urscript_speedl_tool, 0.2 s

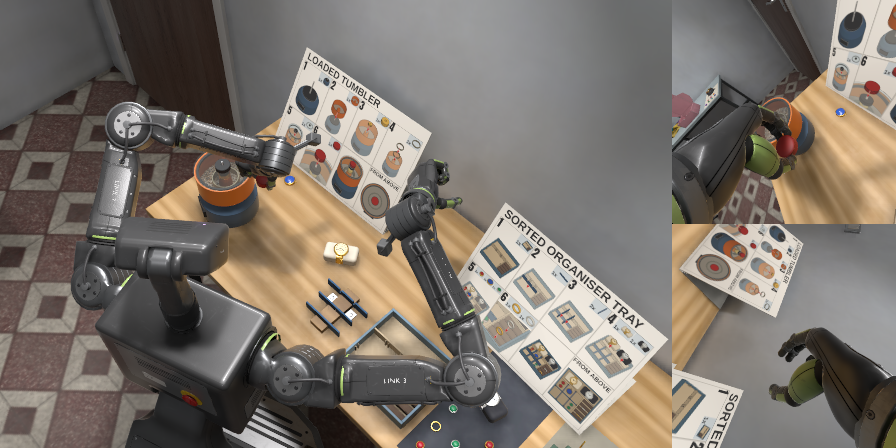R 218 1165 906, 77 55 34, -40 0 92, 46, tips 15 16 124, 24 77 125, 6 77 126, -10 40 66, -21 39 60. L -178 1315 1057, -1 100 3, 57 3 -82, 29, tips 15 -25 124, 24 -68 125, 6 -69 125, -10 -43 56, -22 -42 51. Base. Camera 1522, -1 82 58, 100 1 0

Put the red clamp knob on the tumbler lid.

speedl(in_tool([0.000, 0.000, 0.000, 0.00, 0.00, 0.00]), a=5) # right
rq_move(134) # right
set_thumb([0.000, 0.000, 0.000]) # right
set_index([0.000, 0.000, 0.000]) # right
set_middle([0.000, 0.000, 0.000]) # right
set_ring([0.000, 0.000, 0.000]) # right
set_little([0.000, 0.000, 0.000]) # right
speedl(in_tool([-0.052, -0.154, -0.060, -0.01, -0.01, -0.68]), a=5) # left
rq_move(217) # left
set_thumb([0.000, 0.000, 0.000]) # left
set_index([0.000, 0.000, 0.000]) # left
set_middle([0.000, 0.000, 0.000]) # left
set_ring([0.000, 0.000, 0.000]) # left
set_little([0.000, 0.000, 0.000]) # left
set_base([0.000, 0.000, 0.00])
